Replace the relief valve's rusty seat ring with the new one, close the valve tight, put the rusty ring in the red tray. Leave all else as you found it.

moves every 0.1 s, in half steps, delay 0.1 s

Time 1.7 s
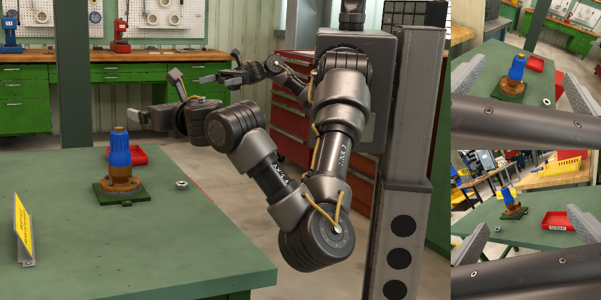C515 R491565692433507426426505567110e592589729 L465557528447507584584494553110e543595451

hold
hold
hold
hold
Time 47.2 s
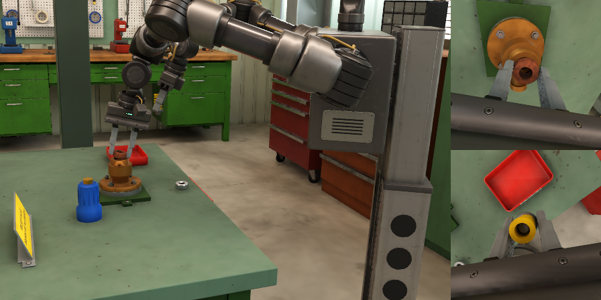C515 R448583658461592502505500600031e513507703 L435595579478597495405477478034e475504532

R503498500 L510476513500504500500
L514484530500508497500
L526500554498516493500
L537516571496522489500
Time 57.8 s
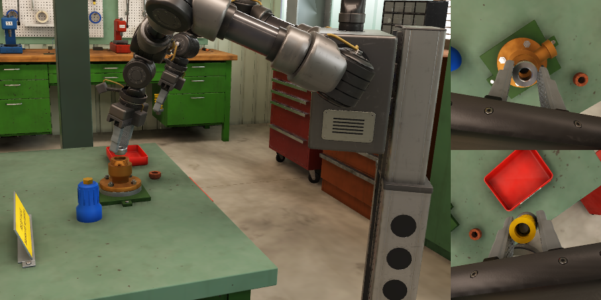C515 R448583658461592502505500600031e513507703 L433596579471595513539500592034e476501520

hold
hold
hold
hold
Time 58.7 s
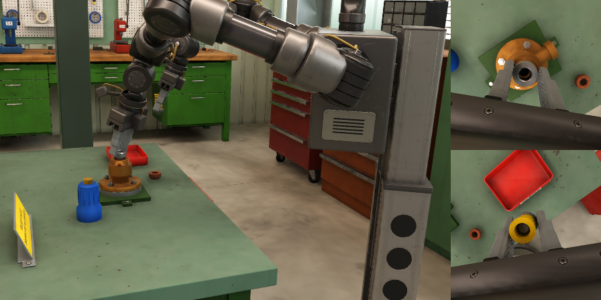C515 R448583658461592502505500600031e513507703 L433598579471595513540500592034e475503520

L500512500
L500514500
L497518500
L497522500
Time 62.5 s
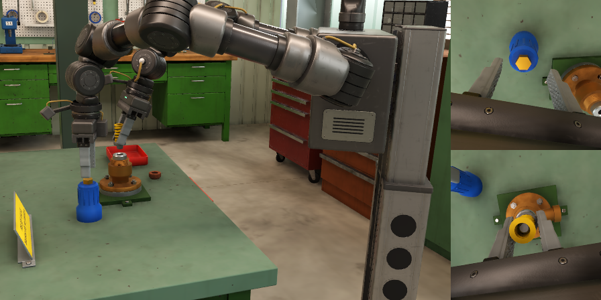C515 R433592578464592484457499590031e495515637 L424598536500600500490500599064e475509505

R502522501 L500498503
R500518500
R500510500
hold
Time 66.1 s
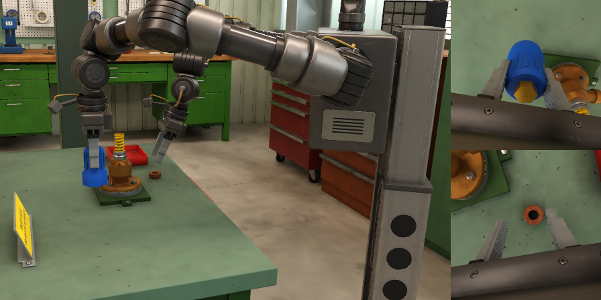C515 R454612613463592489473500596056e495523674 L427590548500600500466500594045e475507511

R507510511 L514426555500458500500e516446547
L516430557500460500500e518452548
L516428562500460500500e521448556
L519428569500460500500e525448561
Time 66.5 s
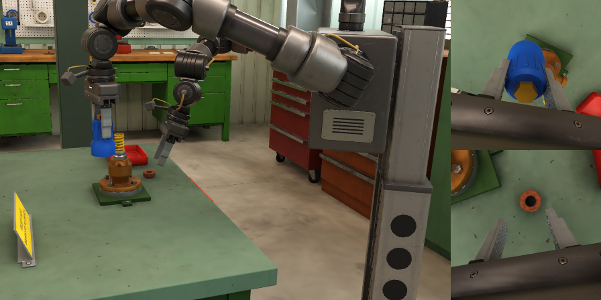C515 R455614614463592490473500596056e496524675 L430577559500600500441500581045e478496521

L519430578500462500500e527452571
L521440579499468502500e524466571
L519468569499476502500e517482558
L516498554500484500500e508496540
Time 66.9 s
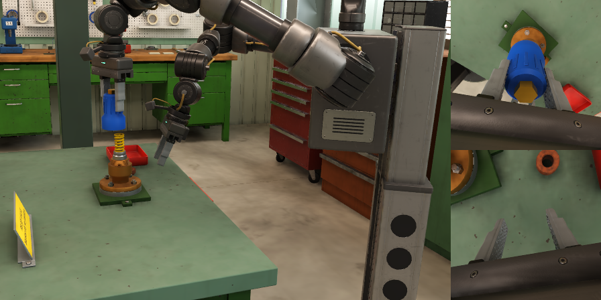C515 R455614614463592490473500596056e496524675 L433566575500600500424500565045e482489534

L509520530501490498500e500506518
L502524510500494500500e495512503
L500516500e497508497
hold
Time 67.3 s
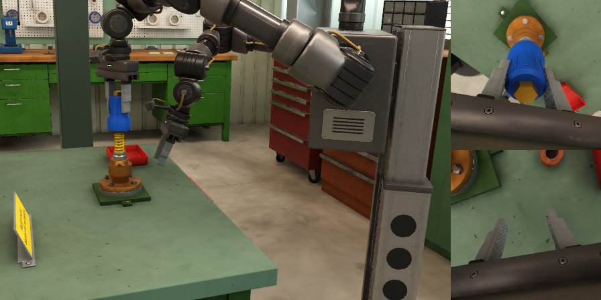C515 R455614614463592490473500596056e496524675 L434570578500600500421500561045e482491537

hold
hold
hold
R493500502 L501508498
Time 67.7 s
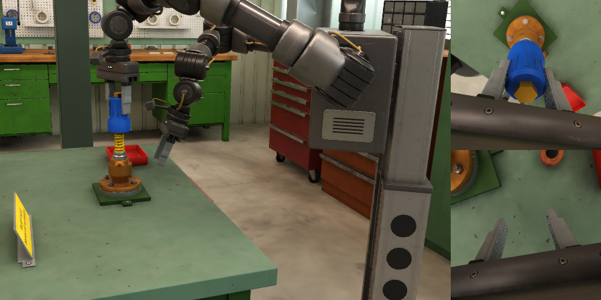C515 R455614614463592490473500596056e496524675 L434570579500600500421500561045e482491537

R482502506 L503520500
R464504512 L503542500
R446506518 L502558501
R430508523 L500566500
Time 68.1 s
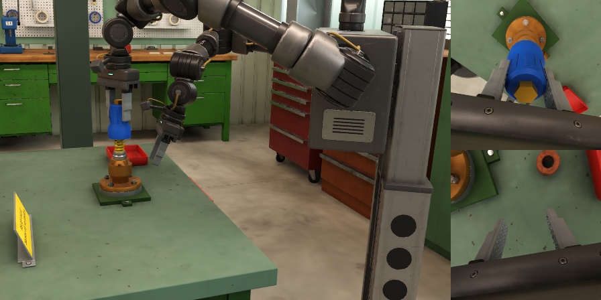C515 R447615617463592490473500596056e495526675 L435580579500600499421500561045e479496536

R417512526 L500562500
R419514524 L503548500
R432516520 L503534500
R454520512 L503520500
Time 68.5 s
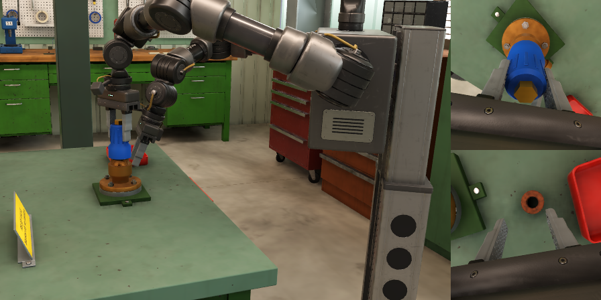C515 R433617621463592490473500596056e494529672 L435589579500600500421500561045e476502534

R471524504 L503514500
R484524497 L503506500
R491520498
R497512500
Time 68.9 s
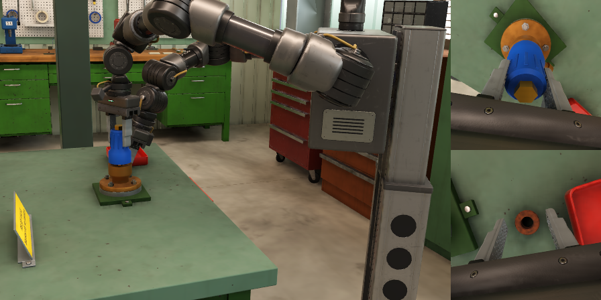C515 R428623621463592490473500596056e493534669 L435591578500600500421500561045e476504534

hold
R500498500
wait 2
R501498498500500500460 L502500501500524500500
R501498498500500500460 L502500501500550500500
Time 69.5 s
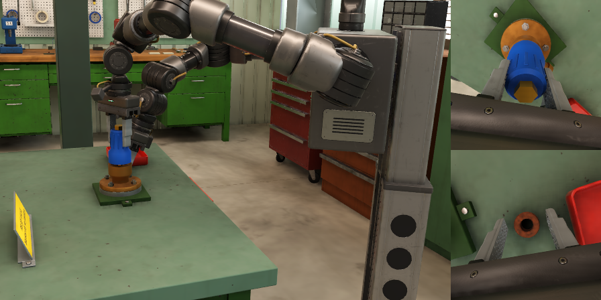C515 R428623621463592490473500596056e493534669 L435591578500600500421500562045e476503534

R500498500500500500460 L502500501500580500500
R500500503500500500460 L503500500500598500500e503492503
R502500501 L503500500500610500500
L503500500500612500500e498500499
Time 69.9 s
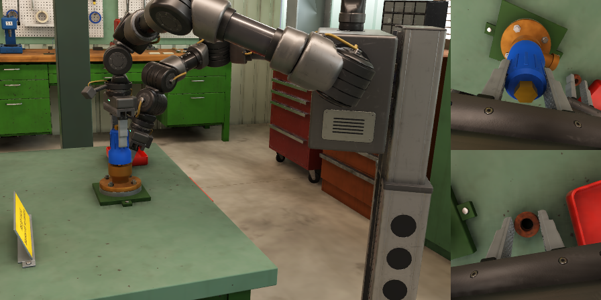C515 R428623621463592490473500596035e493534669 L435591578500600500467500595045e477501535

L503500500500614500500
L503500500500612500500e497506497
L503500500500612500500e497508497
L503500500500612500500
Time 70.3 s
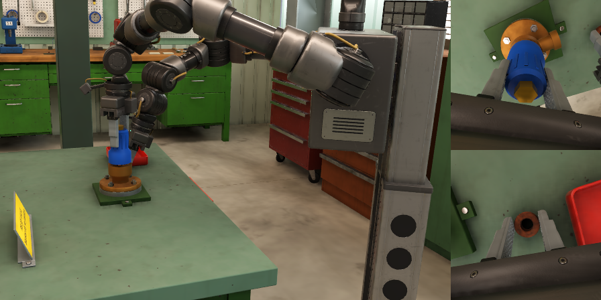C515 R428623621463592490473500596035e493534669 L435592579500600500544500590045e476502535

L503500500500612500500e500498503
L503500500500612500500e498504499
L503500500500612500500
L503500500500612500500e500500500
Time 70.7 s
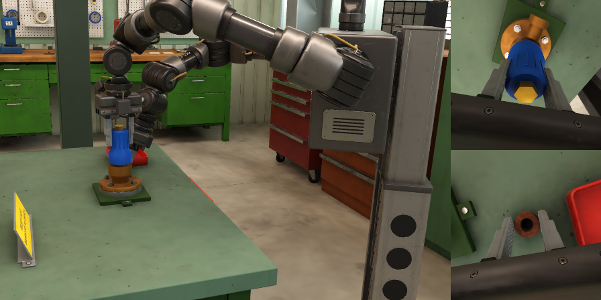C515 R428623621463592490473500596035e493534669 L435592579500600500594500534045e477501535

L501498498500612500500e497504497
L501498498500612500500
L501498498500612500500e500498503
L501498498500610500500
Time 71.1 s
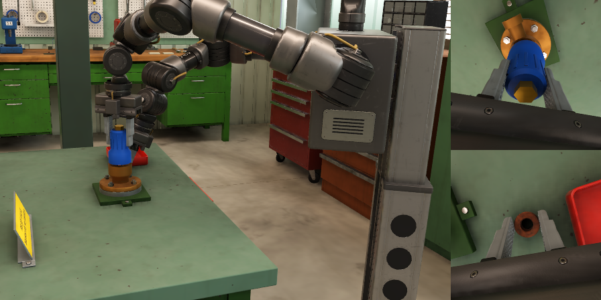C515 R428623621463592490473500596035e493534669 L435592579500600500586500449045e477501535

L501498498500592500500
L501498498500570500500
L501498498499540502500
L500498500499516502500
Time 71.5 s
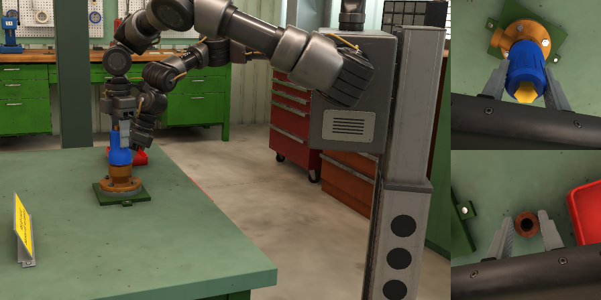C515 R428623621463592490473500596035e493534669 L435592579500600500552500415045e478499536

hold
L500498500500500500500
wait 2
R500490500 L501500498500500500515
R499478502 L501500498500496500500
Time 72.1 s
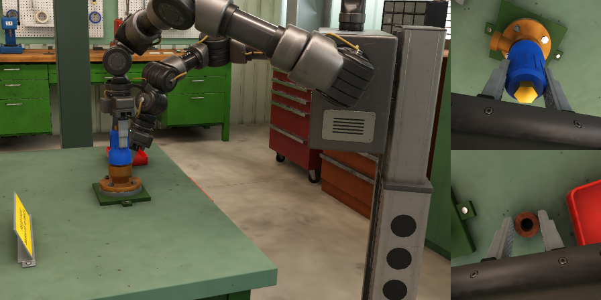C515 R428623621463592490473500596035e493534669 L435592578500600500549500413045e478499536

R496460515499504502500e502470510 L500500500500476500500
R496450530500508500500e508462522 L500500500500448500500
R492444561500516500500e512458536 L500500500500418500500
R487446582501524498500 L502500501500398500500
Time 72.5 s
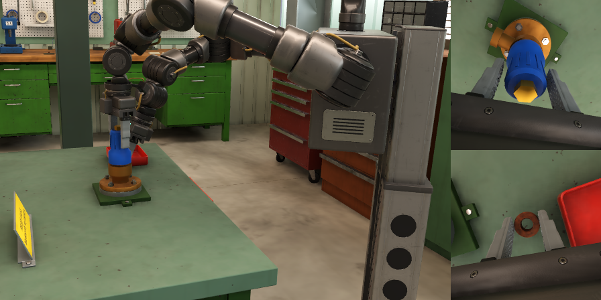C515 R427615625462592491476500597035e495527673 L435592578500600500568500427060e477501535

R485450598500530500500 L500498500500386500500
R486458600500530500500 L500500500500384500500
R487468592500524500500 L500500500500384500500
R487478580500518500500 L500500500500382500500e494518495
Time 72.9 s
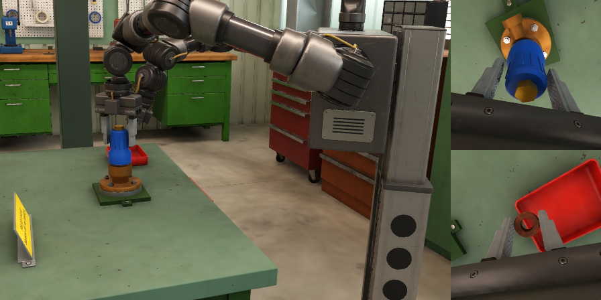C515 R424606645461592498496500600035e498522682 L435592578500600500600500496060e475506533

R491492555500510500500 L500498500500384500500e498506499
R495500532 L500500500500384500500e500500500
R499502514502502501500 L500500500500384500500e501498498
L501500498500384500500
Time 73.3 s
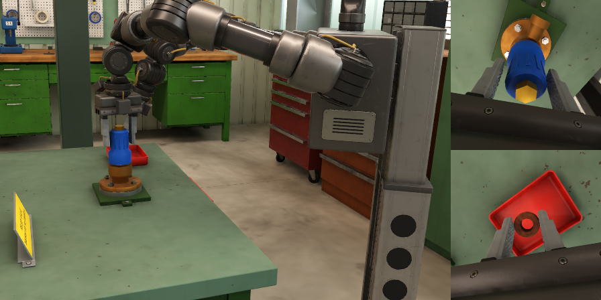C515 R423604655461592501502500600035e499522685 L434592579500600500572500569060e474507533

L501500498500384500500e500500500
L500500500500384500500e503494500
R500500500 L502498501500384500500
L502498501500384500500e500500500
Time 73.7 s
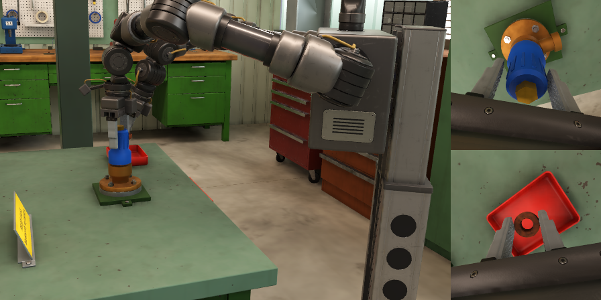C515 R423604655461592501502500600035e499522685 L435592579500600500490500600060e474507533

L500500500500382500500e500500500
L500498500500382500500e502494504
L501500498500384500500e500498503
L501498498500384500500e500500500
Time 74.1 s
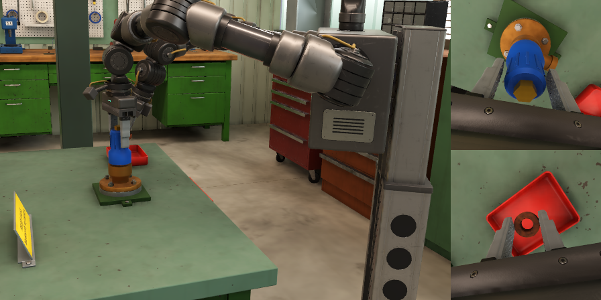C515 R423604655461592501502500600035e499522685 L434591579500600500421500562060e475507533

L500500500500384500500e500502500
L500500500500384500500e500500500
L500500500500384500500e500498503
L501498498500382500500e500498500
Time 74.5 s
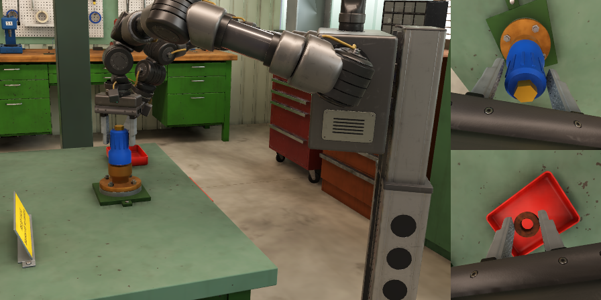C515 R423604655461592501502500600035e499522685 L434591579500600500400500496060e474507533

L501500498500384500500e500500500
L500498500500386500500e500502500
L500500500500402500500e500502500
L502500501500426500500e501498498
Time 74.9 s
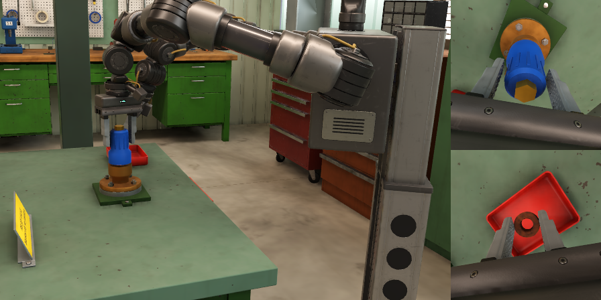C515 R423604655461592501502500600035e499522685 L434591578500600500433500426060e474507533

L503500500500458500500
L500498500
hold
L500500500
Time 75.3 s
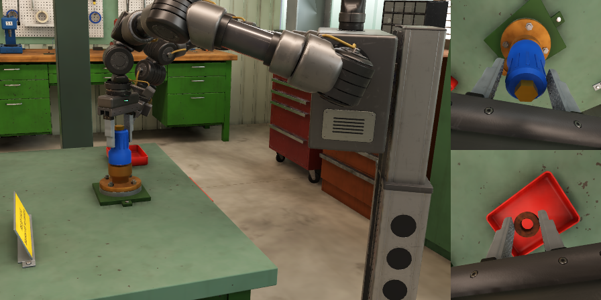C515 R423604655461592501502500600035e499522685 L435591578500600500454500411060e475507533

hold
L500500500500500500460
L500500500500500500460
L501500498500500500460
L501500498500500500460
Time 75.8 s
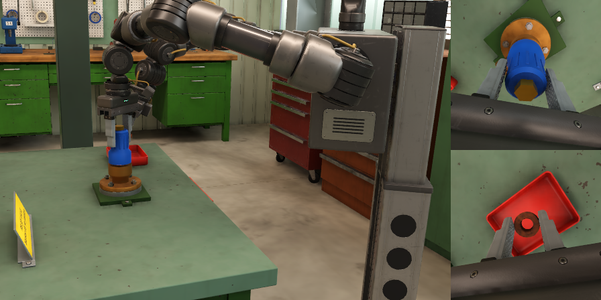C515 R423604655461592501502500600035e499522685 L434591579500600500454500411045e474507533

L501500498500500500490
L501500498500500500490
L501500498500514500490
L501500498500538500500
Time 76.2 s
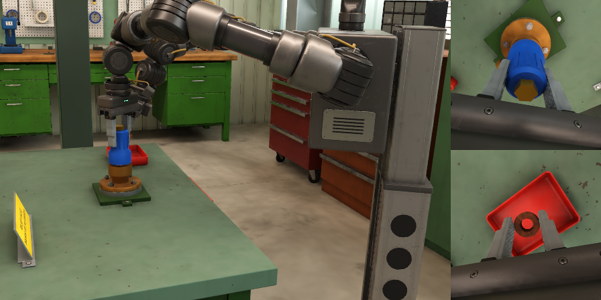C515 R423604655461592501502500600035e499522685 L434591579500600500451500413045e474507533

L500500500500568500500
L500500500500594500500e509476508
L501500498500612500500
L501500498500618500500
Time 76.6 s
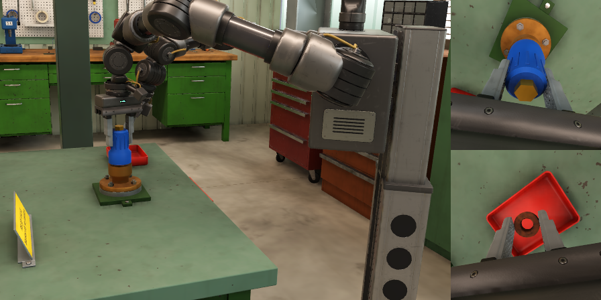C515 R423604655461592501502500600035e499522685 L435592579500600500411500455045e476503535

L501500498500618500500e504492501
L501500498500618500500e500500500
L501500498500620500500e498504499
L498500499500620500500e500502497
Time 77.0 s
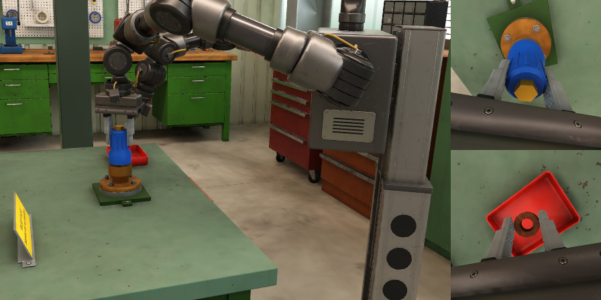C515 R423604655461592501502500600035e499522685 L435592579500600500410500545045e476502535

L498500499500618500500
L498500499500618500500e502498501
L498500499500618500500e498504499
L498500499500620500500e498504499
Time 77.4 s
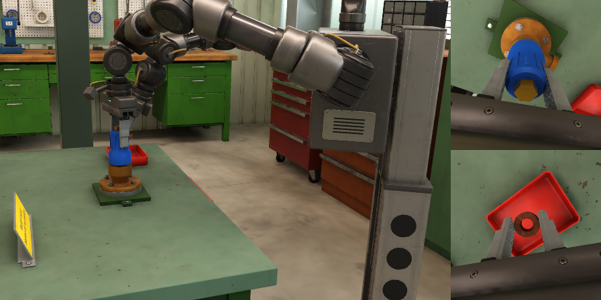C515 R423604655461592501502500600035e499522685 L435592579500600500462500592045e477502535

L498500499500618500500e500500500
L498500499500620500500e500500500
L498500499500618500500e498502499
L497500500500620500500
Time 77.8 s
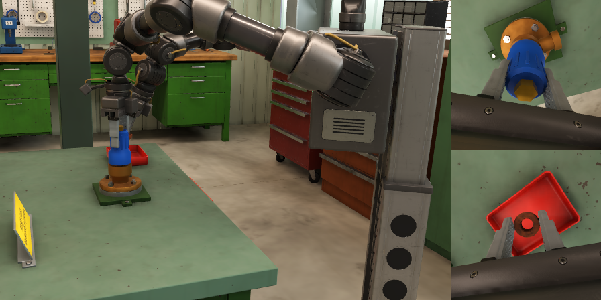C515 R423604655461592501502500600035e499522685 L435592578500600500542500591045e476502535

L499498502500618500500e503496500
L499498502500618500500e500502500
L499498502500618500500e498504499
L499498502500620500500e502498501
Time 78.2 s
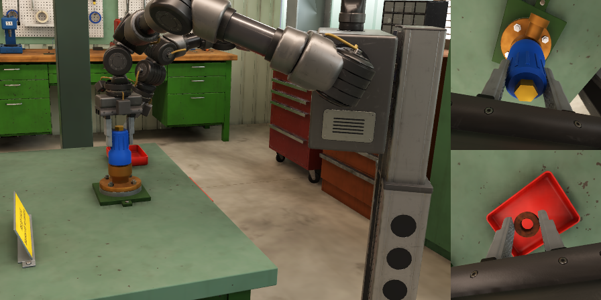C515 R423604655461592501502500600035e499522685 L435592578500600500595500531045e476502535

L499498502500618500500e502500501
L499498502500618500500e500502500
L500498500500618500500
L502498501500620500500
